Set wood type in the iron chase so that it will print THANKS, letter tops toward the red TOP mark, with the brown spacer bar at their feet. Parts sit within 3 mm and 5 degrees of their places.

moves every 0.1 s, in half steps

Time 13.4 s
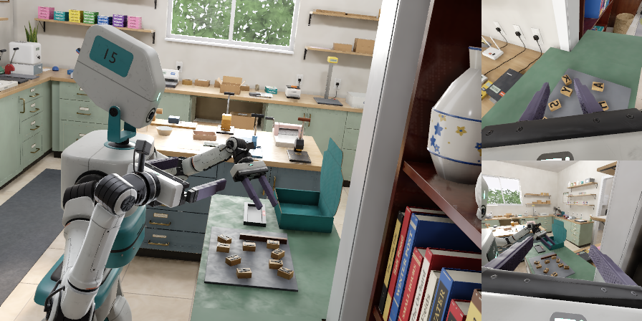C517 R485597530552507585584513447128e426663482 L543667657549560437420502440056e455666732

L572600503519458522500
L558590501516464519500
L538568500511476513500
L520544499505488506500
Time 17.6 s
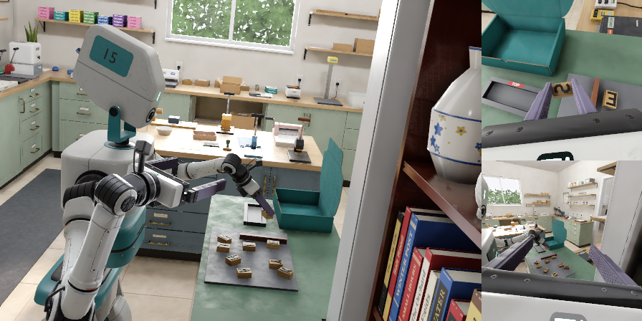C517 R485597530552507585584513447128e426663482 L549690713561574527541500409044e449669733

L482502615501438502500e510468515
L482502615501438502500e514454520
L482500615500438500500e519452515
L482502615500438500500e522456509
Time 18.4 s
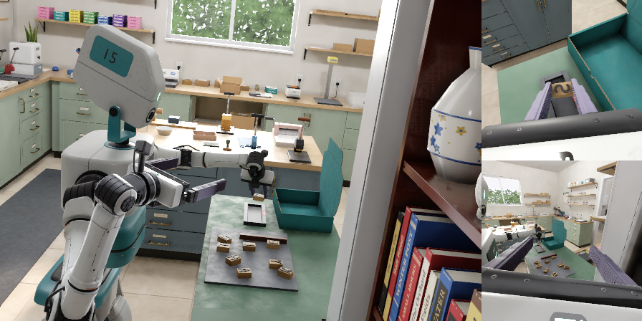C517 R485597530552507585584513447128e426663482 L541693763514575565598500479044e459652736

L490536567500464500500e530482488
L496534538502480499500e521488492
L500526513502492499500e507496497
hold
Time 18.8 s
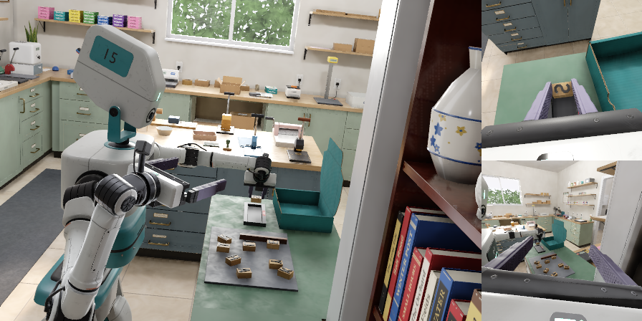C517 R485597530552507585584513447128e426663482 L539700773502574567600500498044e463650734

hold
hold
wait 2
L500502500
L500506500
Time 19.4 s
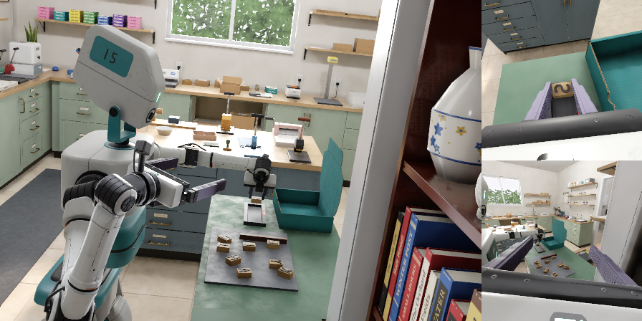C517 R485597530552507585584513447128e426663482 L540700773502574567600500497044e463650734

L500508500498500501500
L500510500
L502510499
L502512499
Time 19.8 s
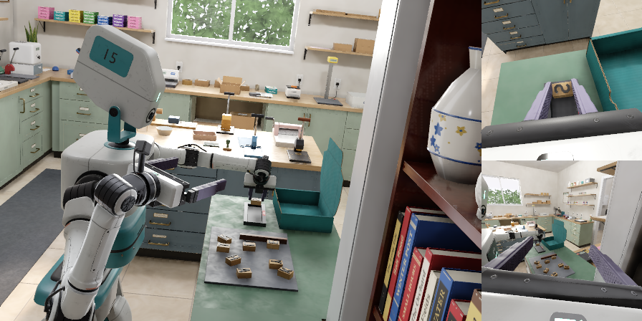C517 R485597530552507585584513447128e426663482 L540702773501575566600500497044e464650733

L500510500
L498510501
L498510501
L500510500
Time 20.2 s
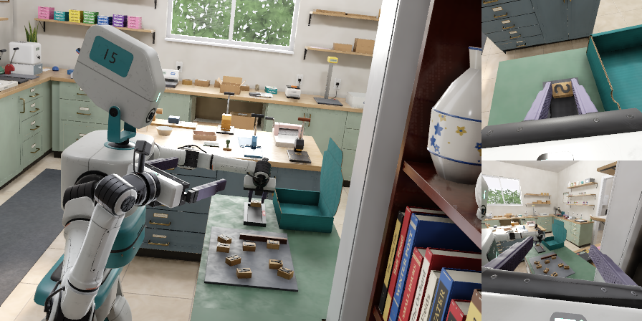C517 R485597530552507585584513447128e426663482 L539705773502575566600500497044e464651733

L500510500
L501508502
L504506503
L504506503
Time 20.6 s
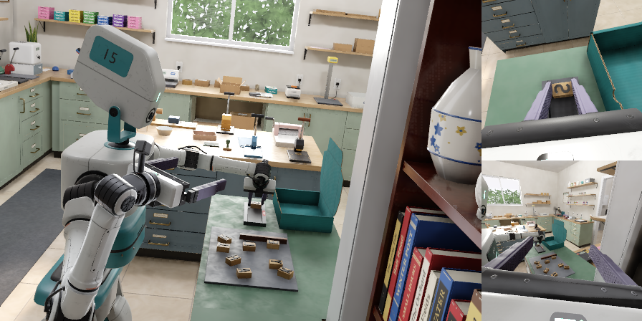C517 R485597530552507585584513447128e426663482 L540707773501575566600500497044e464652733

L504504503
L502504504
L502506504
hold
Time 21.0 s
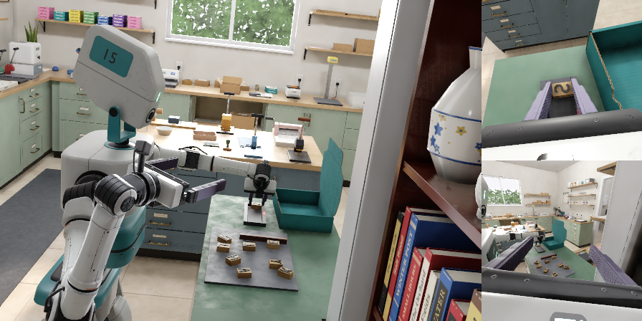C517 R485597530552507585584513447128e426663482 L540707773502575566600500497044e464652732

hold
L500502500500500500500
hold
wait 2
L501502502500500500512
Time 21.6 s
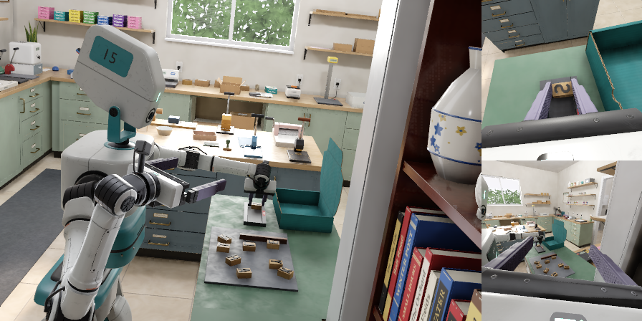C517 R485597530552507585584513447128e426663482 L540708773502575566600500497044e464652732

hold
hold
hold
L500498500
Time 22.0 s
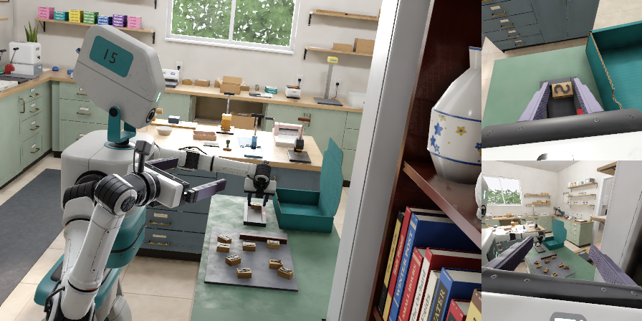C517 R485597530552507585584513447128e426663482 L541708773502575566600500497056e464652732

L500488500
L500470500
L501448484500504500500
L505432460500508500500
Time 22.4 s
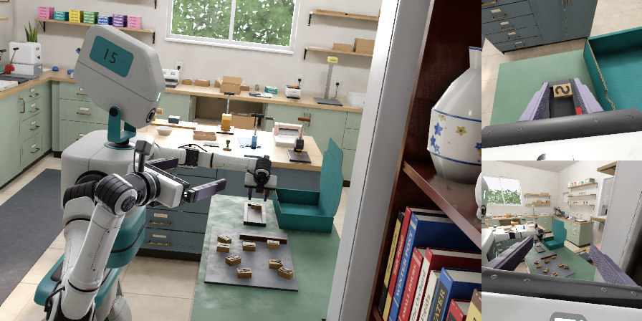C517 R485597530552507585584513447128e426663482 L541700771503575566600500495056e464650733

L510438424500510500500e510474502
L515454393500512500500e520472495
L517472379500512500500e529474486
L519486373500512500500e538474477
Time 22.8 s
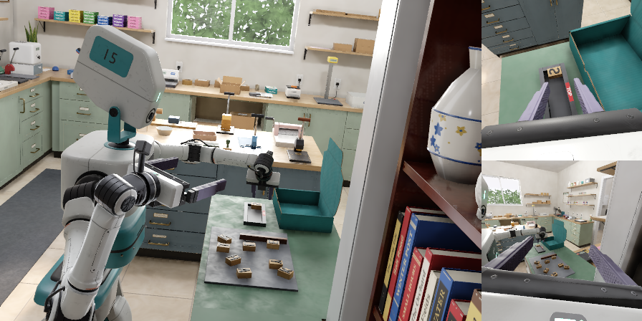C517 R485597530552507585584513447128e426663482 L544690748510575566599499486056e467645733

L517494370501512502500e545472469
L517500370499512503500e549470463
L518500371498514501500e553470454
L517500370498514501500e554466447
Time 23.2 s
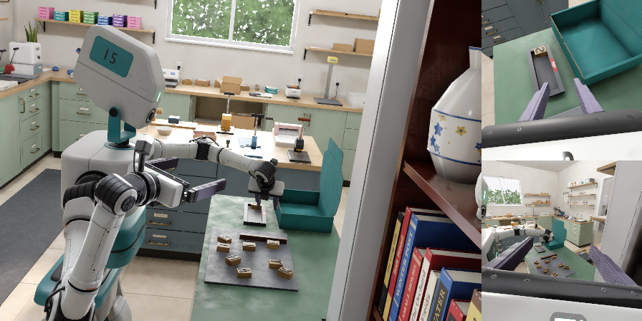C517 R485597530552507585584513447128e426663482 L548690719516574565597500475056e477638725

L517500370498514501500e554462441
Re503500501 L518500371500512500500e555462429
L518500371500512500500e553464421
Re500500500 L518500371498514501500e547458413
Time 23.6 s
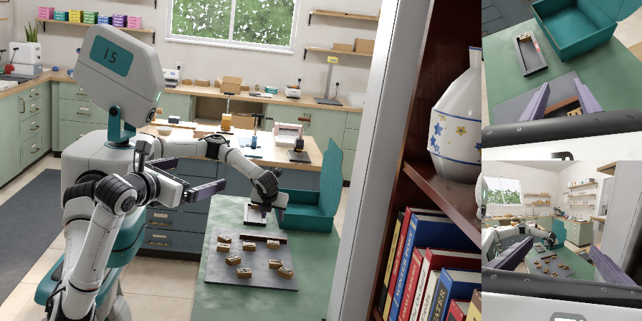C517 R485597530552507585584513447128e427663482 L551690691523574563594500466056e489630709

L518500371498514501500e540464409
L517500370498514501500e536474400
L517500370497514499500e530484397
L518500371499514498500e521494396
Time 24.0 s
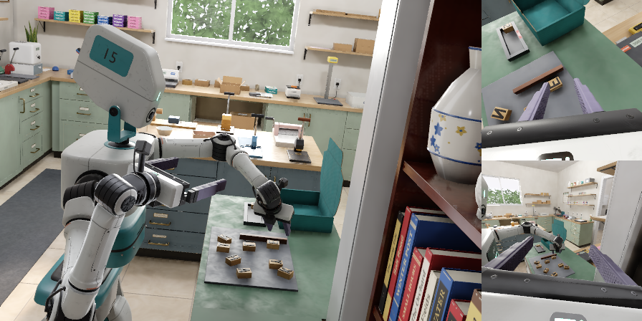C517 R485597530552507585584513447128e426663482 L555690666528574561591500458056e497624688

L518504371500514500500
L518506371498514501500
L516512381497514499500
L514518396499512498500
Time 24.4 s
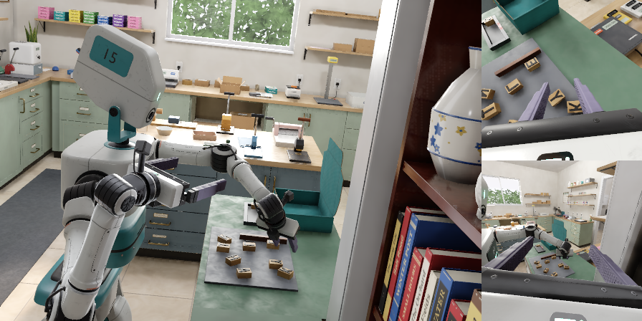C517 R485597530552507585584513447128e426663482 L558691639533575557586500449056e499627664

L511524426499508498500
L506526457
L503518483
L503508496500502500500
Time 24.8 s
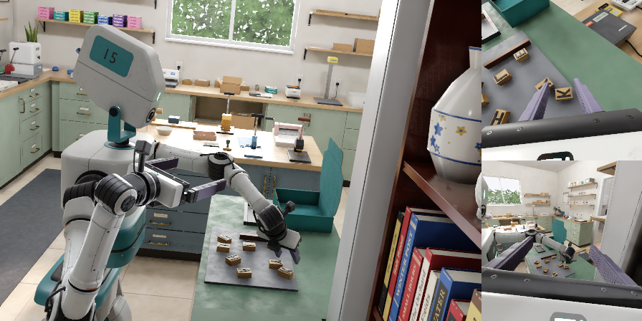C517 R485597530552507585584513447128e426663482 L560696627536575556584500446056e497631652

L502502499
hold
L500500500
L501510502
L501522502500502500500
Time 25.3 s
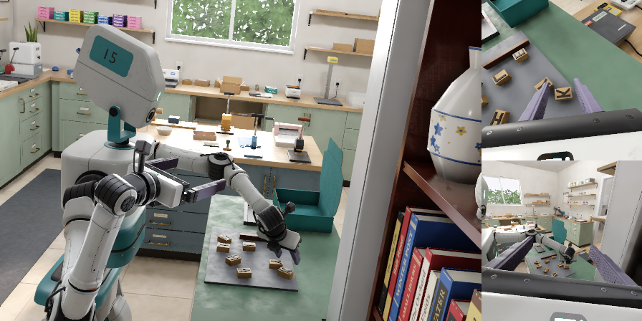C517 R485597530552507585584513447128e426663482 L560697628536575556584500446056e497631652

L498534501
L498540501
L500538500500502500500
L500526500
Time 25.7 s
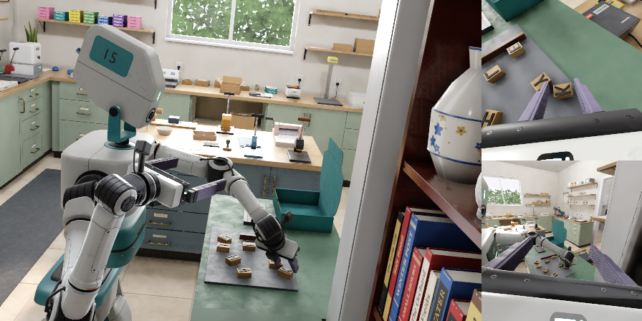C517 R485597530552507585584513447128e426663482 L560704628536575556584500445056e497636652

L500514500
hold
hold
L500500500500500500480
hold
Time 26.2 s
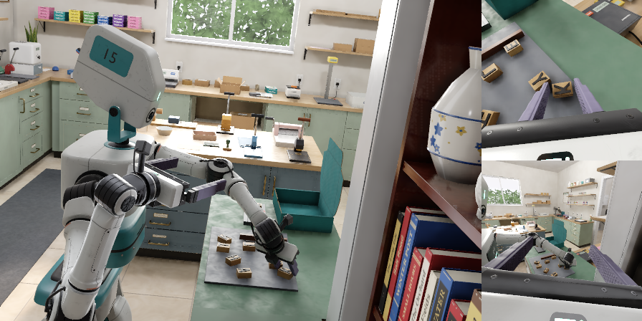C517 R485597530552507585584513447128e426663482 L560707628537574556583500445056e496637651

hold
hold
hold
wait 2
L500486500
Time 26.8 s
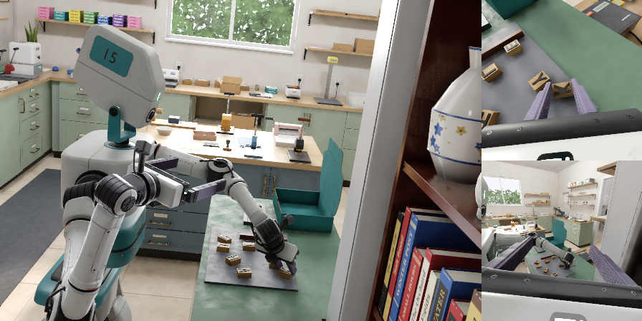C517 R485597530552507585584513447128e426663482 L560707628537574556583500445044e496637651

L501470502
L499450516500496500500
L495436536500494500500
L489442570500490500500
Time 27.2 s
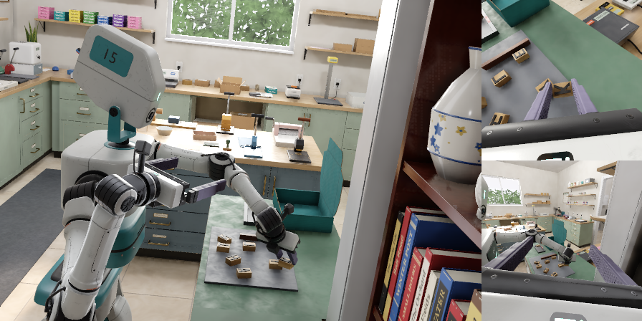C517 R485597530552507585584513447128e426663482 L560699630536574556584500446044e498631657

L485460603500486500500
L483478621500486500500
L481490625501484502500
L481496625501484502500
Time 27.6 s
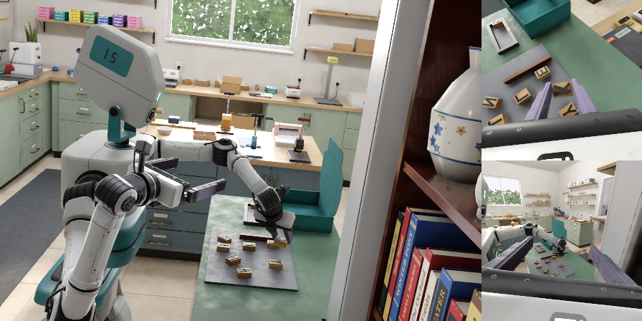C517 R485597530552507585584513447128e426663482 L557691652532574559588499453044e499625680

L481498625501484502500
L481500625501484502500
L482500624501484502500
L482500624500486500500
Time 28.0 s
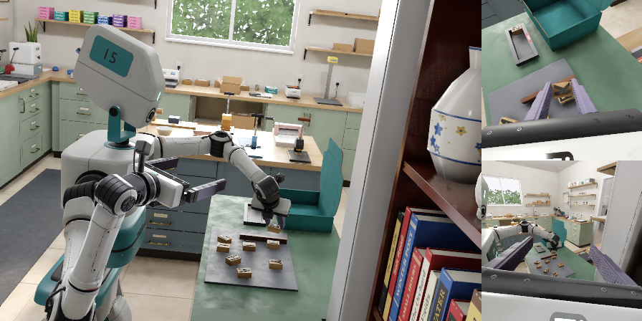C517 R485597530552507585584513447128e426663482 L552690683523575562594500465044e493624700

L482500624500486500500
L481502625503486501500e457490572
L482500624503486501500e454492567
L482500622500484500500e453500563
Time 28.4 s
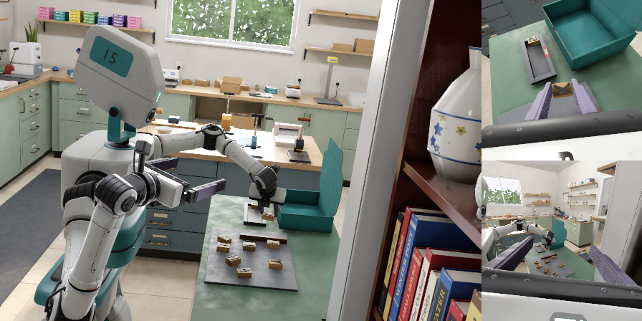C517 R485597530552507585584513447128e426663482 L548691710517574565597500475044e484623717

L482500622500484500500e454502556
L482500622500486500500
L482500622500486500500
L482506624502486499500
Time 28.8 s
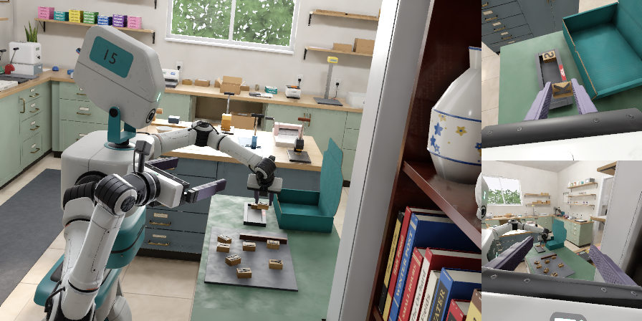C517 R485597530552507585584513447128e426663482 L544691737509575566599500486044e474624729

L483514621502486499500
L483524608502488499500
L486530591502490499500
L491534560
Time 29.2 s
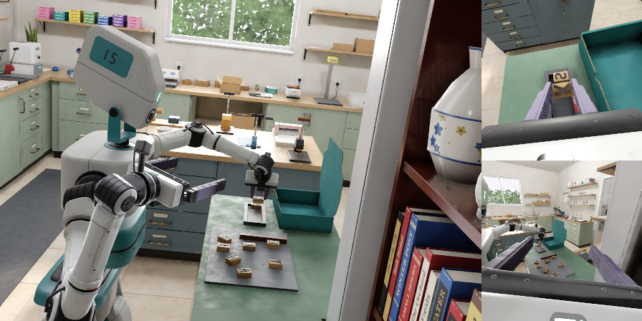C517 R485597530552507585584513447128e426663482 L540696761503575567600500496044e468627734

L495532531500498500500e496504502
L498520510
hold
L499502498
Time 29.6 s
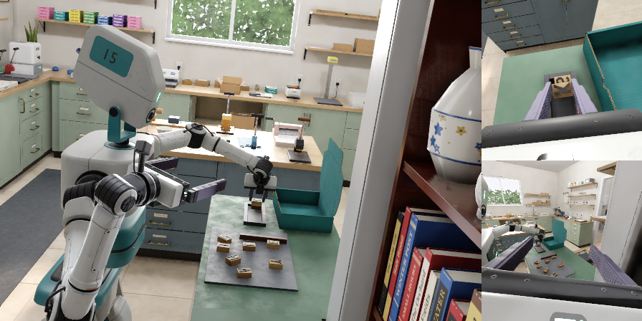C517 R485597530552507585584513447128e426663482 L540700765502574567600500497044e468628734

L500500500
hold
L502504499
L501508497
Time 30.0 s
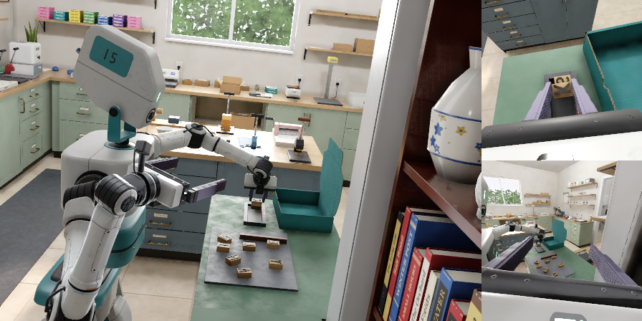C517 R485597530552507585584513447128e426663482 L540701765502575567600500497044e468628734

L499510498
L500510500
L500510500
L500510500
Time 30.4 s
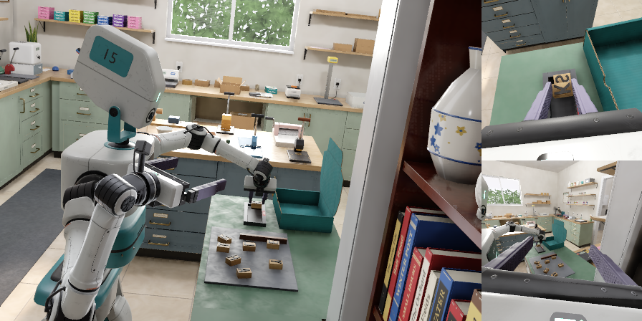C517 R485597530552507585584513447128e426663482 L540703765502575567600500497044e468629733

L500510500
L500510500
L500510500
L500510500
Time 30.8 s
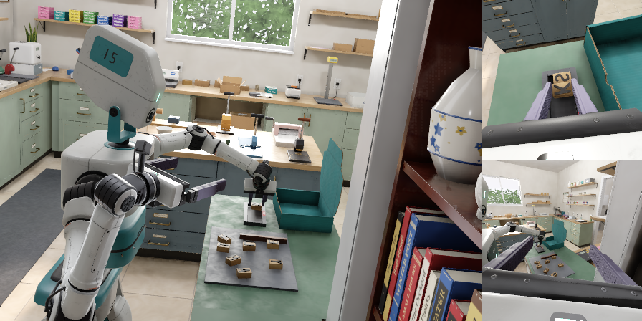C517 R485597530552507585584513447128e426663482 L540705765502575567600500497044e469630733

L502508499
L503506501
L504506503
L504506503
